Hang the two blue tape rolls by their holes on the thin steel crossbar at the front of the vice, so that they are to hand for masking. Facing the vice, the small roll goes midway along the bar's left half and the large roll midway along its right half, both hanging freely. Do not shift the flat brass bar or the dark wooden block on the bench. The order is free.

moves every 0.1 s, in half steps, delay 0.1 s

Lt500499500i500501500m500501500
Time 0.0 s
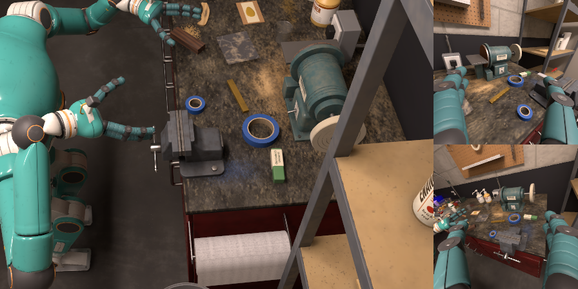C554 R457726441579529554550521416126t500425646i512574647m488574647e409761355 L481762547588508452452499412126t500575645i512426647m488426647e391813608

L508506489506502501500t500491500i500509500m500509500
L521514476514508503500t500488500i500512500m500512500
L535522458522512505500t500489500i500511500m500511500
L548530447527514506500t500492500i500511500m500511500
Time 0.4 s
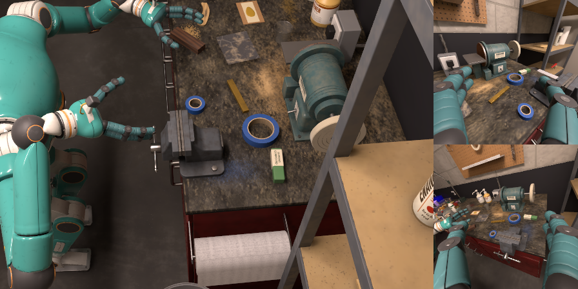C554 R457726441579529554550521416126t500425646i512574647m488574647e409761355 L484764544586512450449504414112t500565646i512436647m488436647e394811608

L553534442531516507500t500493500i500511500m500511500
L551536443531516507500t500494500i500511500m500511500
L548534447531516507500t500494500i500511500m500511500
L546532448531518507500t500494500i500511500m500511500
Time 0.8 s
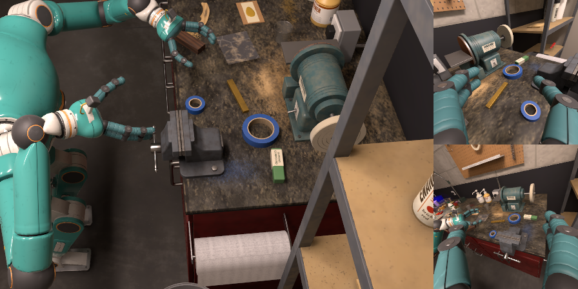C554 R457726441579529554550521416126t500425646i512574647m488574647e409760355 L495772531579528445439520423090t500556646i512449647m488449647e407803607

L540530453531518507500t500493500i500511500m500511500e561464474
L537526459531518507500t500492500i500511500m500511500
L534524462531518507500t500491500i500512500m500512500
L532522466531516507500t500491500i500512500m500512500
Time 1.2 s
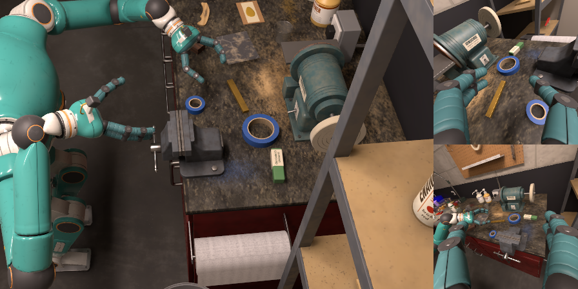C554 R457726441579529554550521416126t500425646i512574647m488574647e409760355 L503779522569545443428533439069t500548646i512462647m488462647e420795602

L529520467531516507500t500491500i500505500m500505500
L527518471531518507500t500490500i500505500m500505500
L524516472532518505500t500488500
L526516475532518505500t500497499i500505499m500505499
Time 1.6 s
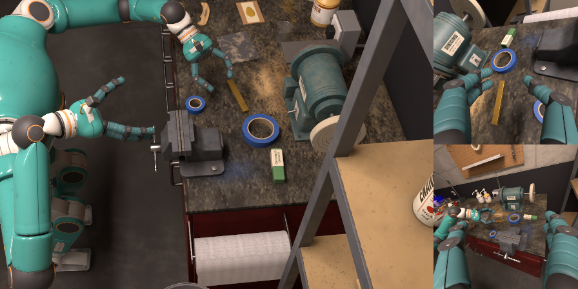C554 R457726441579529554550521416126t500425646i512574647m488574647e409760355 L509783515560561447420542458049t500537646i512471647m488471647e431786595

L524516474531518507500t500486496i500513497m500513497
L523514476531516507500t500495499i500503499m500503499
L521514476532516505500t500486497i500508498m500508498
L523514476532518505500t500502501i500494501m500494501
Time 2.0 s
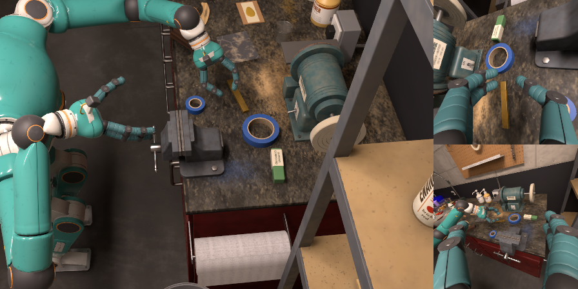C554 R457726441579529554550521416126t500425646i512574647m488574647e409760355 L514787510550575456414546480030t500526644i512479645m488479645e439777587

L523514476532518505500
L523514476532518505500t500506502
L523514476530516504500i500497501m500497501
L524514474530516504500
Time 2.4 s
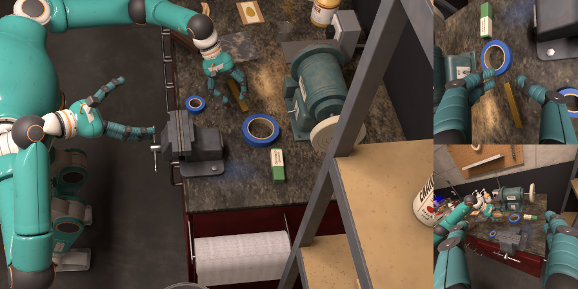C554 R457726441579529554550521416126t500425646i512574647m488574647e409760355 L519791505542585468411545503037t500528645i512474646m488474646e446769575

L524516474532516505500
L524514474532516505500
L519512479526514503500
L513508486516510501500
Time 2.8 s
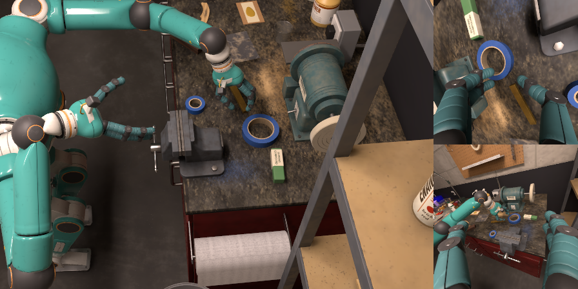C554 R457726441579529554550521416126t500425646i512574647m488574647e409760355 L524794500536592484411539523038t500528645i512473647m488473647e450761560

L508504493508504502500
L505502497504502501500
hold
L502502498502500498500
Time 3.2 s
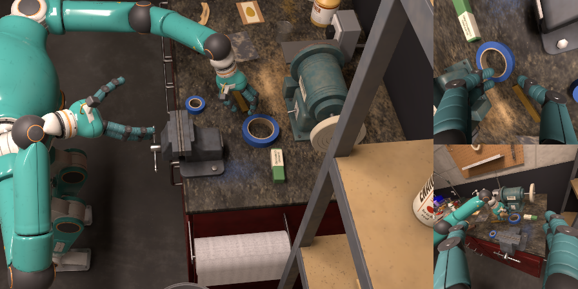C554 R457726441579529554550521416126t500425646i512574647m488574647e409761355 L525795499534593488411536529038t500528645i512473647m488473647e451759553

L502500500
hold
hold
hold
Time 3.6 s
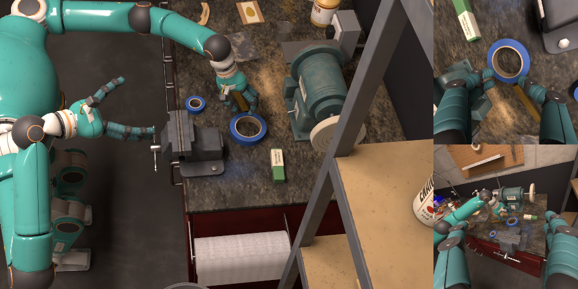C554 R457726441579529554550521416126t500425646i512574647m488574647e409761355 L526795498535593489411536529038t500528645i512473647m488473647e451759553

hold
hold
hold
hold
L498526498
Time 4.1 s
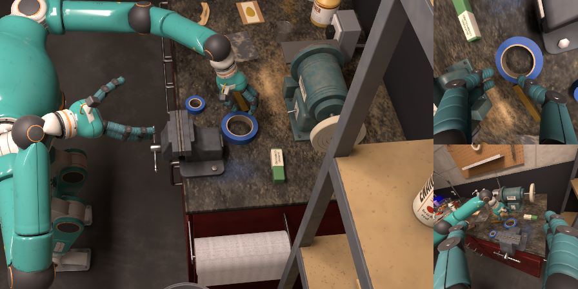C554 R457726441579529554550521416126t500425646i512574647m488574647e409761355 L526795499535593489411536529038t500528645i512473647m488473647e451759553

L497552495
L497562495
L499554496
L500546498e498530498
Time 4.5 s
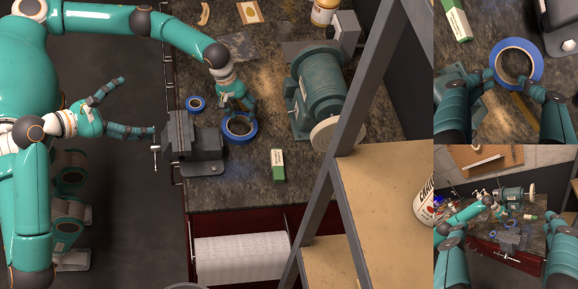C554 R457726441579529554550521416126t500425646i512574647m488574647e409761355 L525804498534593489411536529038t500528645i512473647m488473647e451763553

L500536500e498526498
L500524500
hold
hold
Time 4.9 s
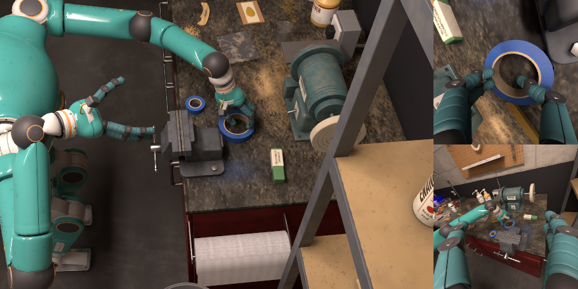C554 R456726441579529554550521416126t500425646i512574647m488574647e409760355 L525810498535593489412537529037t500527645i512473647m488473647e450768553

L500512500t500502500
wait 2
L498484502t500503501
L491458502
L464444507
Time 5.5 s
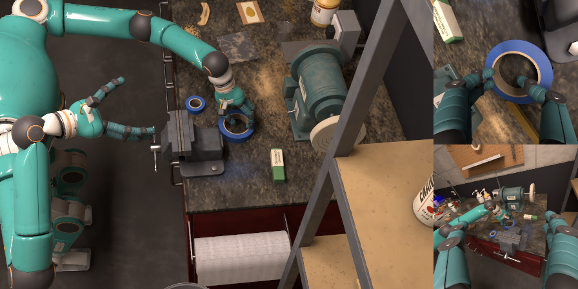C554 R457726441579529554550521416126t500425646i512574647m488574647e409761355 L525808498535593489411536529039t500528645i512473647m488473647e450767554

L436456513t500499500
L437476515
L455494511
L474502505
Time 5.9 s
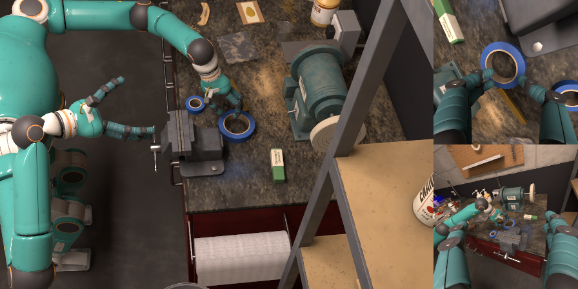C554 R457726441579529554550521416126t500425646i512574647m488574647e409761355 L514800500535593489412537529039t500528646i512473647m488473647e449765563

L487502503
hold
L498500500
hold
hold
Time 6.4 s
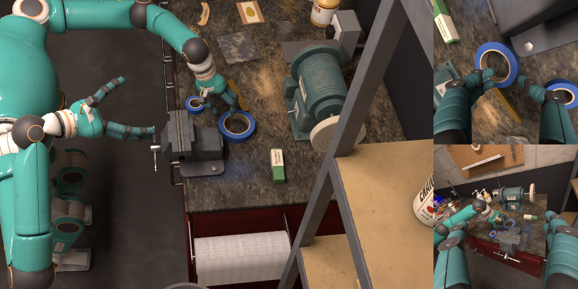C554 R457726441579529554550521416126t500425646i512574647m488574647e409761355 L511801501535593489411536529038t500528646i512473647m488473647e449766566

hold
L500516500
L498532500
L498540500
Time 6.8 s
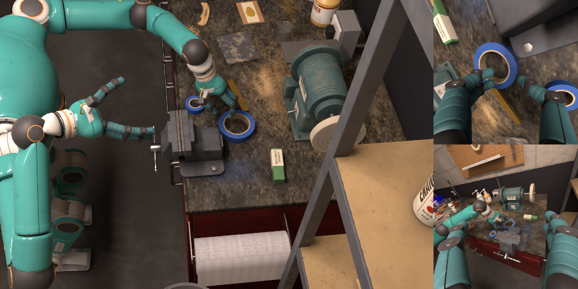C554 R457726441579529554550521416126t500425646i512574647m488574647e409761355 L511803501534593489411536529038t500528646i512473647m488473647e449767566

L500538500e496526501
L500534500e496524499
L500524500
L498516500
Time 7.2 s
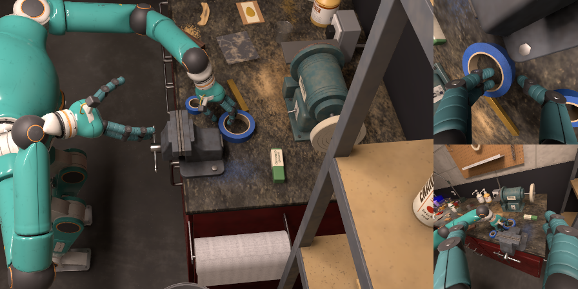C554 R457726441579529554550521416126t500425646i512574647m488574647e409760355 L511810501535593489411536529038t500528646i512473647m488473647e448772566

L498508500
L500506500t500501500
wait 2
L502506500t500493501i500509500m500509500
L502508500t500498500i500503499m500503499
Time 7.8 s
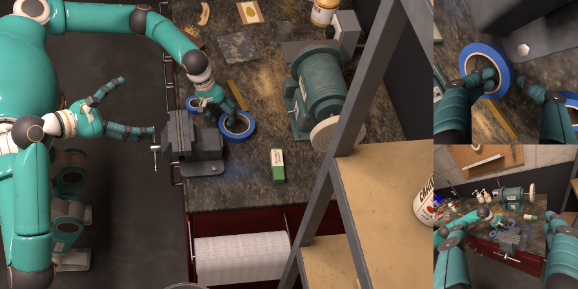C554 R457726441579529554550521416126t500425646i512574647m488574647e409761355 L510811501534593489411536529036t500526645i512473647m488473647e448773566

Lt500487496i500511497m500511497
Lt500476490i500520493m500520493
Lt500470485i500525490m500525490
hold
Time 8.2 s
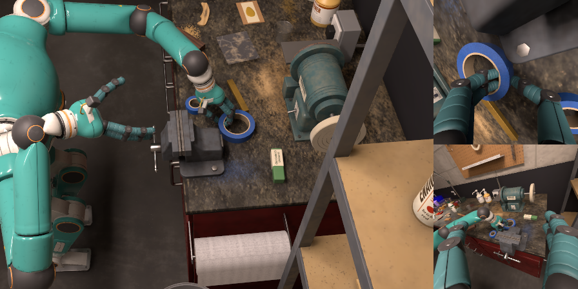C554 R457726441579529554550521416126t500425646i512574647m488574647e409761355 L511812501534593489411536529015t500515643i512483645m488483645e448773566

Lt500475486i500521491m500522491
hold
Lm500522491
hold
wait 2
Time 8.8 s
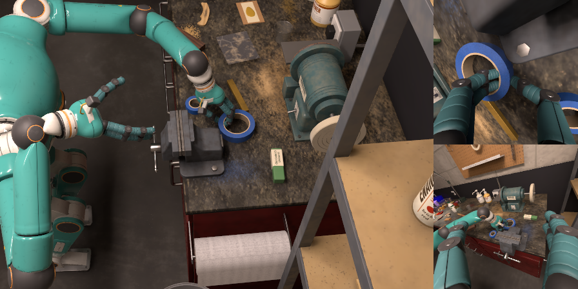C554 R457726441579529554550521416126t500425646i512574647m488574647e409761355 L511812501534593489411536529014t500514642i512484644m488483645e448773566

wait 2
L500492500
L500480500
L500464500
L498454500
L500454500
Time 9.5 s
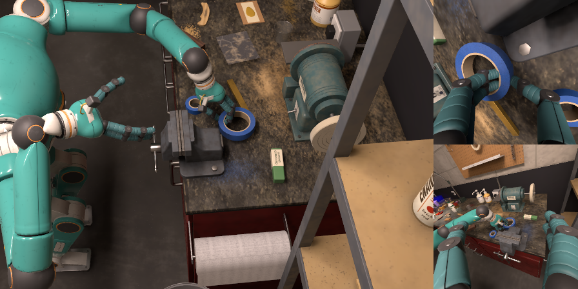C554 R457726441579529554550521416126t500425646i512574647m488574647e409761355 L511808501534593489411536529014t500514642i512484644m488483645e448771566

L500460500
L500474500
L500488500
hold
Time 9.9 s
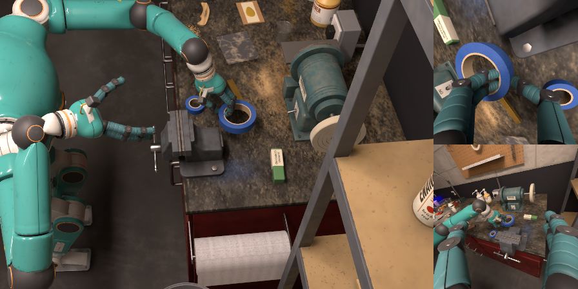C554 R457726441579529554550521416126t500425646i512574647m488574647e409761355 L511800501534593489411536529014t500514642i512484644m488484645e449766565

L500500500
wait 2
L500488500498502500500
L500474502494502499500
L498456502489502496500
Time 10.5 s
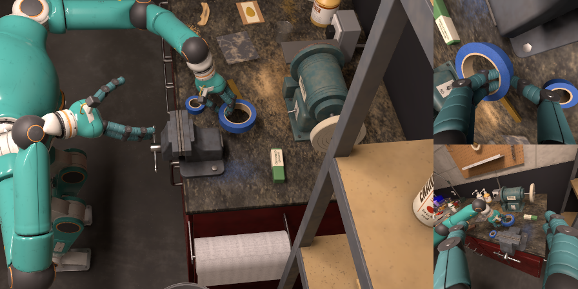C554 R457726441579529554550521416126t500425646i512574647m488574647e409761355 L511799500534593488412536529014t500514642i512484644m488483645e449766566

L496440497485504495500
L491416492479506494500e496484520
L486402487473510492500e496486520
L478402477470512490500
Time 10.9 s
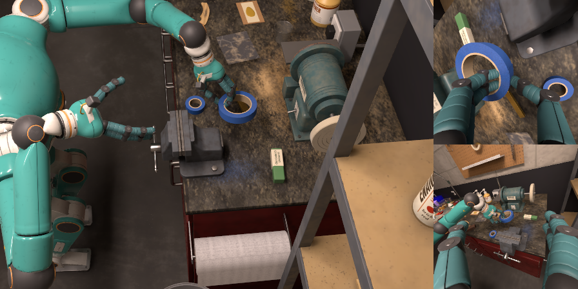C554 R457726441579529554550521416126t500425646i512574647m488574647e409761355 L510786500537590477414542527014t500514642i512484644m488484645e448762569

L470410469468514489500
L460426457468516489500
L451442449465518491500
L445462441467518491500
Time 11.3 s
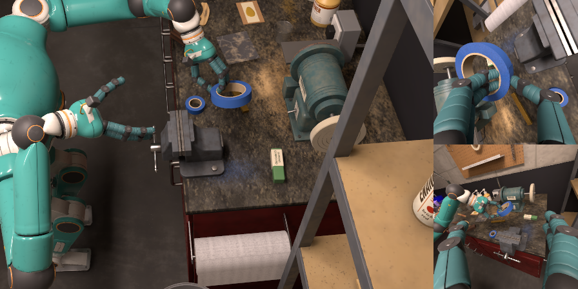C554 R457726441579529554550521416126t500425646i512574647m488574647e409761355 L504767492540579453420555524014t500514642i512484644m488484645e447761573

L438480436467518491500
L429498430467518493500
L425512429467518493500
L425526431467516493500e484586487
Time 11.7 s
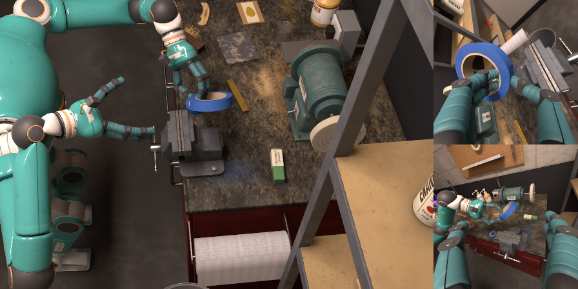C554 R457726441579529554550521416126t500425646i512574647m488574647e409761355 L490761478537562431427565520014t500515643i512484644m488484645e446770574

L425536431468514495500
L424542435468510495500
L423548437468508495500
L426556442468508497500
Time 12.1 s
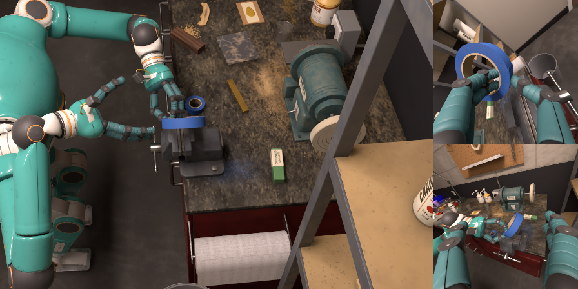C554 R457726441579529554550521416126t500425646i512574647m488574647e409761355 L473768463532542415431572510014t500515643i512484644m488484645e442789570

L428562444468506497500
L429568448466504497500e415624468
L432572453464502497500
L440580457462498496500
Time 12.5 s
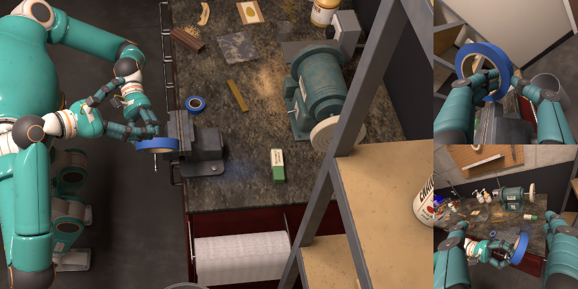C554 R457726441579529554550521416126t500425646i512574647m488574647e409761355 L458780450529519406433574495014t500515643i512484644m488484645e429813564

L449586463462496496500
L467596471464494495500
L488604479466494495500
L516600491474494497500
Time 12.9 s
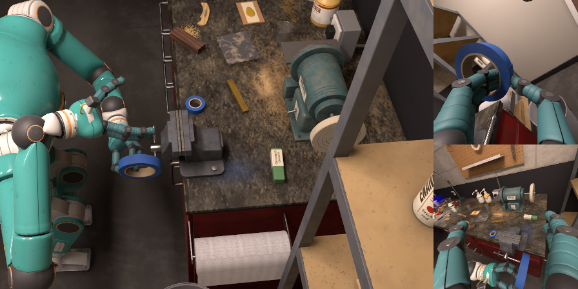C554 R457726441579529554550521416126t500425646i512574647m488574647e409761355 L447799442531492405436572473013t500515643i512484644m488484645e403833561

L539592500482494498500
L542566505490496498500
L534542505
L520520502
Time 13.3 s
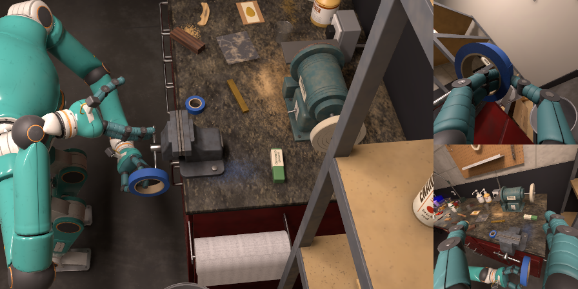C554 R457726441579529554550521416126t500425646i512574647m488574647e409760355 L453818441535478409439568460013t500515643i512484644m488484645e403833563

L508506502
L502502500
L500500500
hold
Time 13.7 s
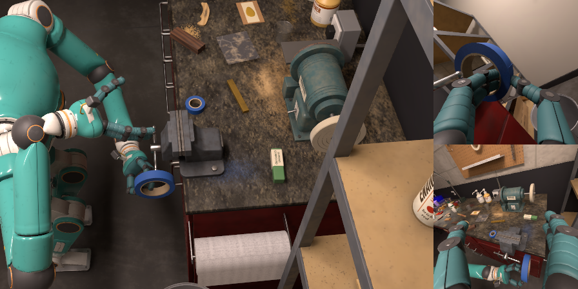C554 R457726441579529554550521416126t500425646i512574647m488574647e409761355 L455821442535478409439569460013t500515643i512484644m488484645e406831564

hold
hold
L498500518498502500500
L497500536498506500500e520478543
L495502544e516476550
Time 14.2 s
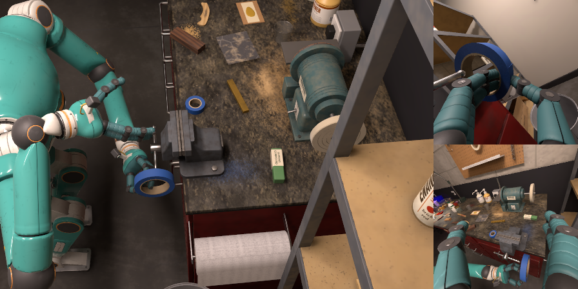C554 R457726441579529554550521416126t500425646i512574647m488574647e409761355 L455821444534478409438568461013t500515643i512484644m488484645e406831565

L495504542
L498508540
L499508535
L503508523
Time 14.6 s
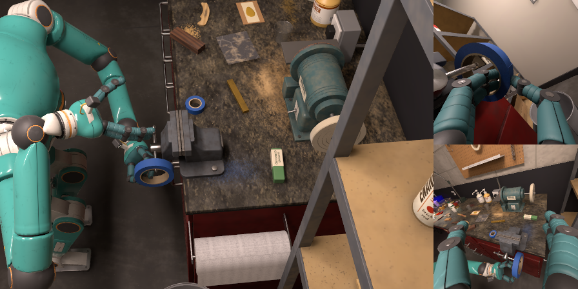C554 R457726441579529554550521416126t500425646i512574647m488574647e409761355 L454822453533478408438568461013t500515643i512484644m488484645e408827575

L505508513
L507508508
hold
L502500500
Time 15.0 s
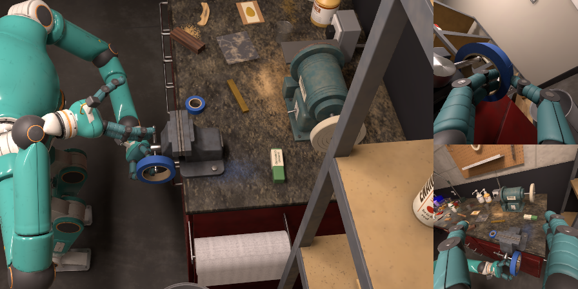C554 R457726441579529554550521416126t500425646i512574647m488574647e409761355 L455824456532478408438568461013t500515643i512484644m488484645e408825578

hold
L500500500
hold
Lt500481491i500515495m500517493
Lt500493497i500505498m500506498
Lt500501500i500499500m500499500
Lt500502500i500498500m500498500
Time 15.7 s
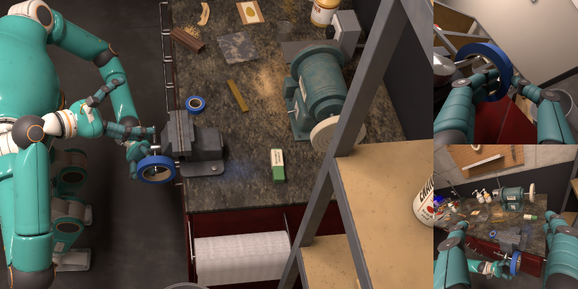C554 R457726441579529554550521416126t500425646i512574647m488574647e409761355 L455824456532477408438568461014t500515643i512484645m488484645e408825578

Lt500502500i500497500m500497500
Lt500502500i500497500m500497500
Lt500502500
Lt500502500i500498500m500498500
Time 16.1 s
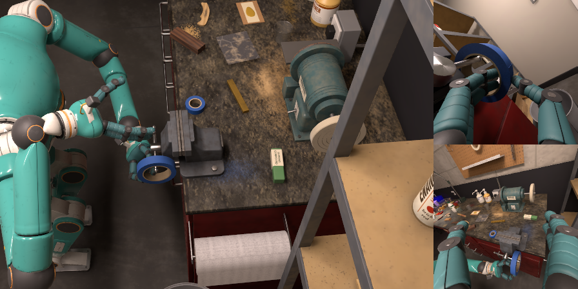C554 R457726441579529554550521416126t500425646i512574647m488574647e409761355 L455823456532477408438568461021t500518643i512481645m488481645e408825578

Lt500504501i500497501m500497501
Lt500505502i500497501m500497501
L499500504t500505502i500497501m500497501
L496502520i500497501
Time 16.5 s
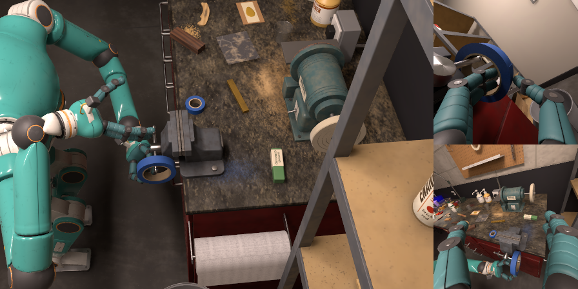C554 R457726441579529554550521416126t500425646i512574647m488574647e409761355 L455823456532477408438568461027t500522644i512478646m488478646e408825578

L491506535
L476516536t500501500m500499500
L464526527t500501500
L459528518
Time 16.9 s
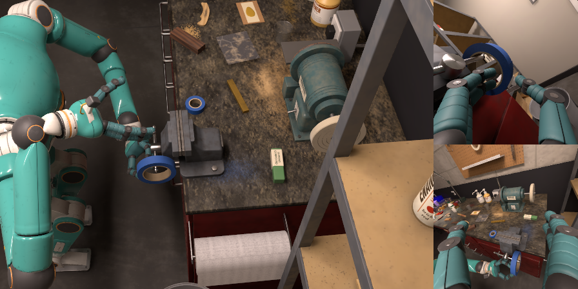C554 R457726441579529554550521416126t500425646i512574647m488574647e409761355 L453825462532478408438568461032t500525645i512475647m488476646e406824583

L465524511
L479514504
hold
hold
